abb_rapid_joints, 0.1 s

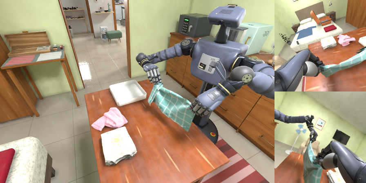R joints 54 43 -39 101 115 -51 -30, 532 -59 249, 4 69 -72, 32 68 66, 0, tips 15 39 124, 21 51 126, 2 47 126, -13 47 122, -28 48 109. L joints 91 60 -72 108 82 -70 53, 557 204 246, -3 -34 -94, -100 7 1, 0, tips 13 -42 124, 22 -53 126, 3 -49 125, -12 -47 122, -28 -49 109. Torso joints 571. Base. Camera 1033 412 679, -47 -65 -60, -81 59 0
T_ROB_R: MoveAbsJ [54.2,42.5,-39.1,101.2,114.7,-51.0,-30.4], vmax, fine, tool0;
T_ROB_R: g_MoveTo 0.0;
T_ROB_R: Set_thumb [14.5,39.1,124.5];
T_ROB_R: Set_index [21.5,50.5,125.7];
T_ROB_R: Set_middle [2.2,47.2,125.6];
T_ROB_R: Set_ring [-12.7,46.5,121.8];
T_ROB_R: Set_little [-28.1,48.5,109.3];
T_ROB_L: MoveAbsJ [91.2,59.6,-71.8,107.8,82.2,-70.0,52.6], vmax, fine, tool0;
T_ROB_L: g_MoveTo 0.0;
T_ROB_L: Set_thumb [13.3,-42.1,124.3];
T_ROB_L: Set_index [22.0,-52.7,126.4];
T_ROB_L: Set_middle [3.5,-48.6,124.6];
T_ROB_L: Set_ring [-12.3,-46.9,121.7];
T_ROB_L: Set_little [-27.7,-49.0,109.5];
Set_torso [571.3];
Set_base [0.0,0.0,0.0];

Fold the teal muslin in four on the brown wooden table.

T_ROB_R: MoveAbsJ [56.2,44.3,-41.4,102.2,110.1,-48.1,-22.9], vmax, fine, tool0;
T_ROB_R: Set_thumb [19.6,75.5,105.0];
T_ROB_R: Set_index [18.5,28.0,114.5];
T_ROB_R: Set_middle [5.4,36.9,119.0];
T_ROB_R: Set_ring [-12.7,46.4,121.8];
T_ROB_R: Set_little [-28.0,48.4,109.3];
T_ROB_L: MoveAbsJ [90.5,56.5,-71.6,102.9,82.9,-68.8,47.8], vmax, fine, tool0;
T_ROB_L: Set_thumb [20.4,-78.9,104.3];
T_ROB_L: Set_index [18.6,-28.7,115.1];
T_ROB_L: Set_middle [4.8,-39.9,119.4];
T_ROB_L: Set_ring [-12.3,-46.8,121.7];
Set_base [-0.2,0.0,0.0];
